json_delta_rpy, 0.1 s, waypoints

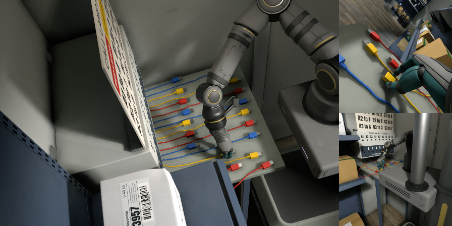R 390 24 860, 0 0 -100, 1 100 0, 6, tips 13 26 105, 13 50 106, 5 37 53. Base. Camera 509 484 1883, 2 -55 -84, -96 23 -17

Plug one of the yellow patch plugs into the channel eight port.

{"arm": {"position": {"x": -19.9, "y": 0.0, "z": -6.3}, "rotation": {"roll": 0.1, "pitch": 0.3, "yaw": -0.4}, "grip": 0.08, "thumb": {"thumb_x": 0.1, "thumb_y": -0.3, "thumb_z": 0.0}, "index": {"index_x": 0.1, "index_y": 1.6, "index_z": 0.0}, "middle": {"middle_x": 0.4, "middle_y": 0.4, "middle_z": -0.4}}, "base": {"forward": 0.8, "left": -0.5, "turn_left": 0.0}}
